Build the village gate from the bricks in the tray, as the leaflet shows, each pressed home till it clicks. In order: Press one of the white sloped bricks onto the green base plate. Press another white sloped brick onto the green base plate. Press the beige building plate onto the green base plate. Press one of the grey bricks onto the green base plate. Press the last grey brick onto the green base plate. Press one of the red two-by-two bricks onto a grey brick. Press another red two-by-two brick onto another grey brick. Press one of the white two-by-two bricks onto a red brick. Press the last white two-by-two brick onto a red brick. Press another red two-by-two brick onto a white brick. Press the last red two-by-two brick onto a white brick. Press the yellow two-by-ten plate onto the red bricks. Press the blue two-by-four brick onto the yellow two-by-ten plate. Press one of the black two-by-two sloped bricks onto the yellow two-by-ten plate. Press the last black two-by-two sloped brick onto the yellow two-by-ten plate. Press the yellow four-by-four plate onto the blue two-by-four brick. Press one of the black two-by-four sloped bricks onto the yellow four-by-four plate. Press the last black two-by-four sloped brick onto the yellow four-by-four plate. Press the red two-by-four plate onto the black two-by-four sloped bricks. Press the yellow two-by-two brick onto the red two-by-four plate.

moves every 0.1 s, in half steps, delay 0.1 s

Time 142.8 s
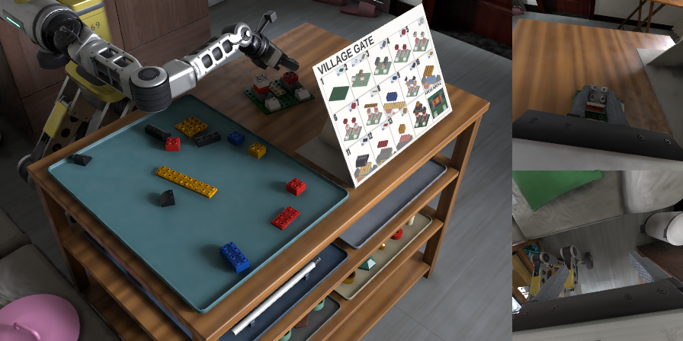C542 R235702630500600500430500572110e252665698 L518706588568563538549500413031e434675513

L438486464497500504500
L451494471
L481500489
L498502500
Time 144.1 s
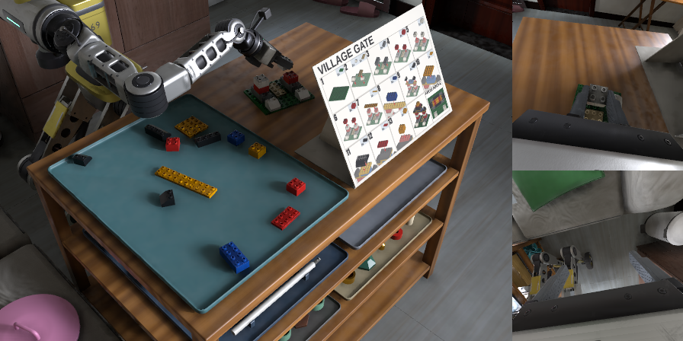C542 R236702630500600500430500572110e252665698 L514705586567564537549500413031e432677510

L517520510
L506526503500500500500
L500524500
L500516500
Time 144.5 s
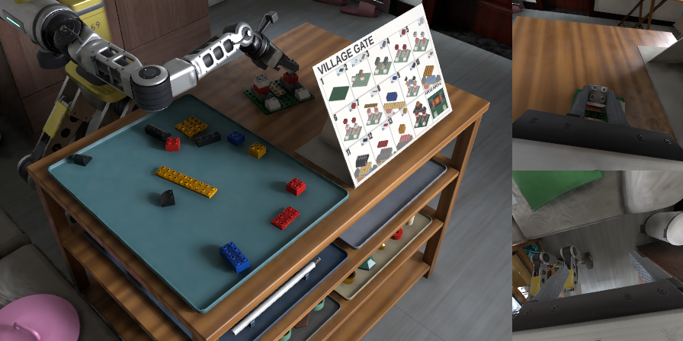C542 R236702630500600500430500572110e252665698 L518709588567564537548500412031e434675513

hold
hold
hold
L500504500
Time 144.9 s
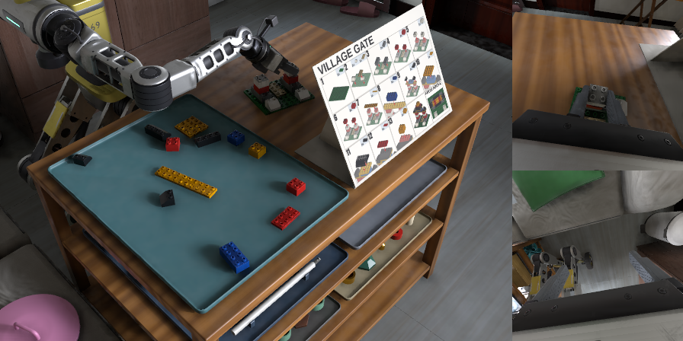C542 R236702630500600500430500572110e252665698 L518711588567564537548500412031e434675513

L500506500
L500510500
L498512500
L498520500
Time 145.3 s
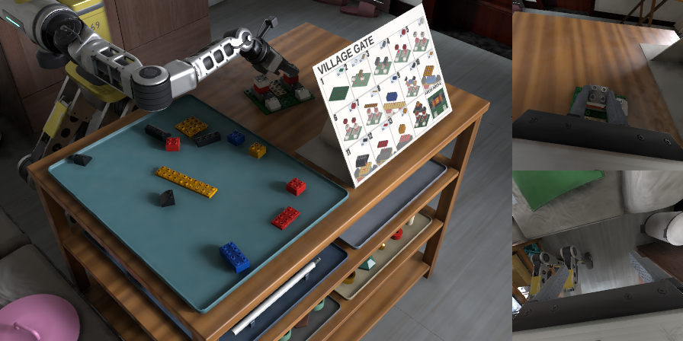C542 R235702630500600500430500572110e252665698 L518712588567564537548500412031e434675513

L498528500
hold
L498524498
hold
hold
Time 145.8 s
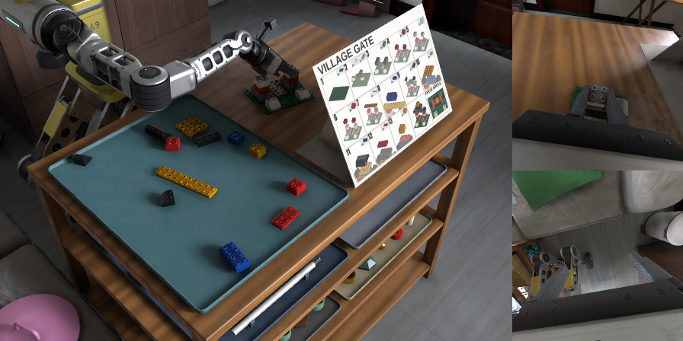C542 R235703630500600500430500572110e252665698 L518712588568563538548500412031e434675513

L498512498500500502500
L498502498500500500500
L500500500
L500500500500500500510
hold
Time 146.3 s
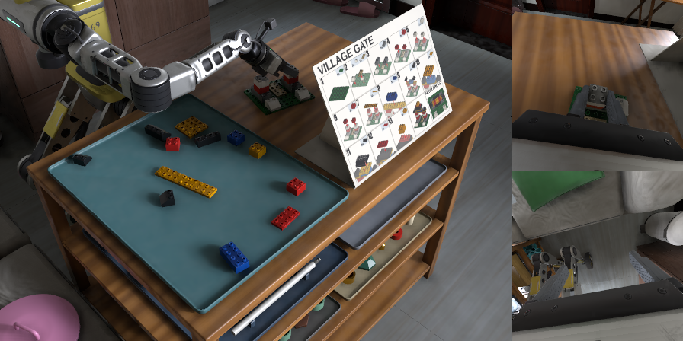C542 R236702630500600500430500572110e252665698 L518712588568563538548500412031e434676512

L500496500
L500476500
L495452495500502502500
L469448472494506511500
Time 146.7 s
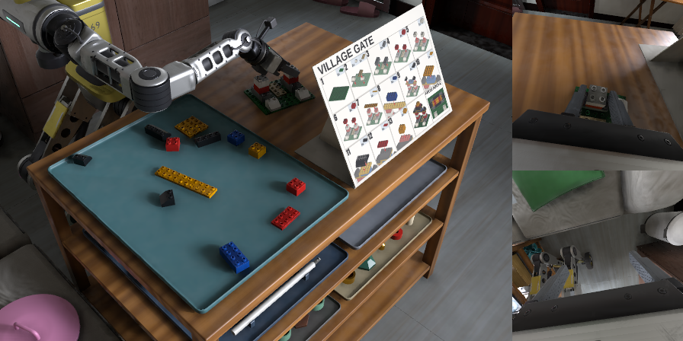C542 R236702630500600500430500572110e252665698 L518710588568563538548500412041e434675512

L440460448489512521500
L420482431489516525500
L413500424488516527516e460540470
L412512420488516529500e457544472
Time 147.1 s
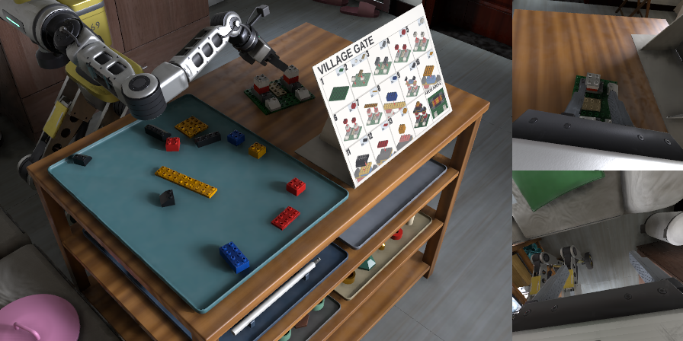C542 R236702630500600500430500572110e252665698 L507702579563572529542500409041e429679508

L410516419488516529500e457540476
L408518419488516529500e453538476
L408518421490516529500
L408518421492518531500
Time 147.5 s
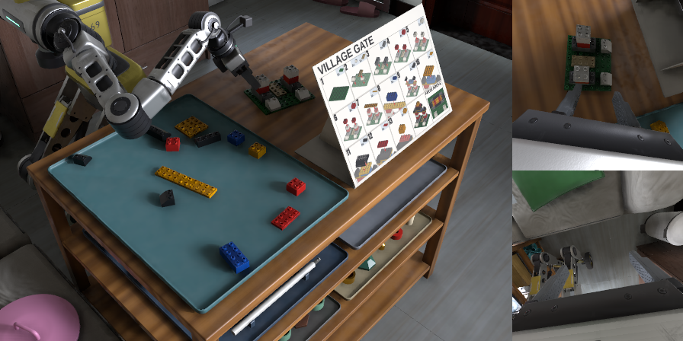C542 R236702630500600500430500572110e252665698 L488705562550585516531500405057e419688502

L408516421492518531500e445512474
L408516421492516531500e436494469
L408516421494516531500e424478466
L407516423494516529500e414468466
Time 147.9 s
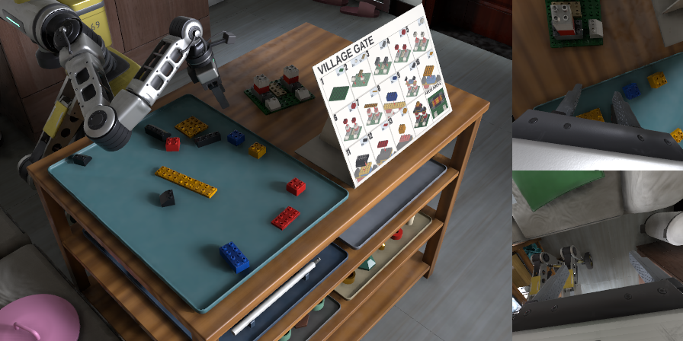C542 R236702630500600500430500572110e252665698 L469708546532595507519500402057e407691497

L407514423496516530500e407454469
L411512428496516530500e406444475
L420510433496516528500e413436484
L436508447497512522500e428438492
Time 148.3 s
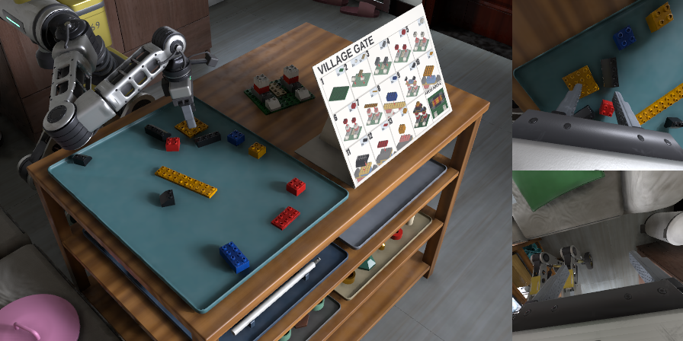C542 R235702630500600500430500572110e252665698 L449711530512599501508501400057e388683491

L454504464500508514500e450454497
L476502481501504508500e472476500
hold
hold
